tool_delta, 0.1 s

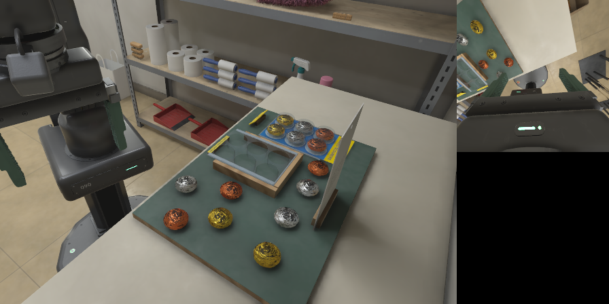R -190 243 281, 0 100 0, -81 0 -59, 110. Base. Camera 573, 2 64 77, 100 -3 0

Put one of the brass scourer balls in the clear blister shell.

R500501500500500500500 B503465560
